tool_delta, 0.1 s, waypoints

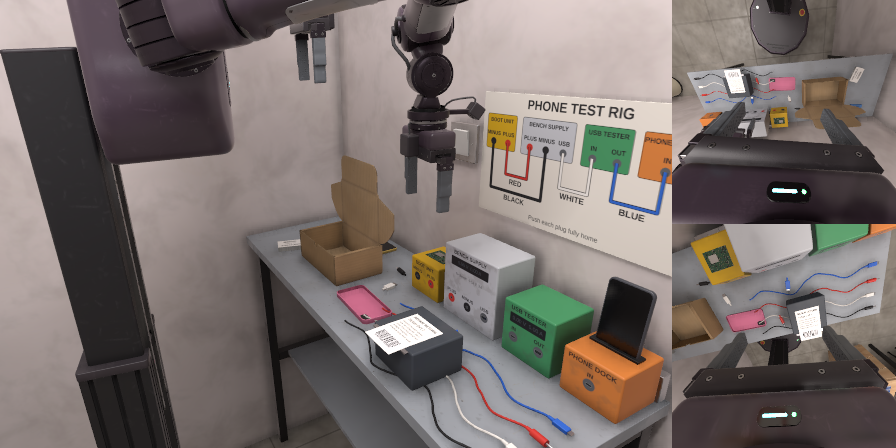R 150 250 795, 0 100 0, 29 0 -96, 110. L -47 38 901, 0 100 0, -29 0 96, 110. Base. Camera 546, -2 35 94, 100 5 0

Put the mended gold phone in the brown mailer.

R500501500501499500500 L498503502501501498500 B501500500
